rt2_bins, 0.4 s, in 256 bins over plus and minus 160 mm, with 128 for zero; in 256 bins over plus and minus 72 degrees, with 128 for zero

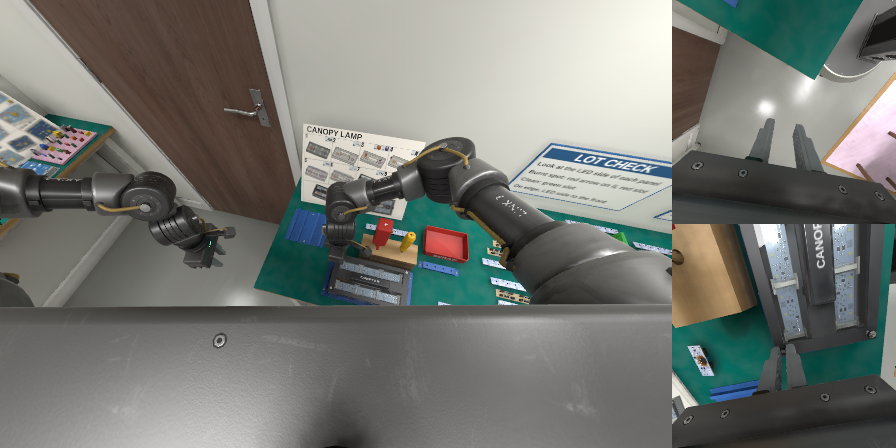R 392 -13 55, 0 0 -100, -97 25 0, 8. L 351 349 141, 0 0 -100, -100 -1 0, 27. Base. Camera 115 0 782, 48 0 -88, 0 -100 0

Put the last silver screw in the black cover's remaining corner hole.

0 128 128 130 128 128 128 114 128 128 128 128 128 128 192 128 128 128
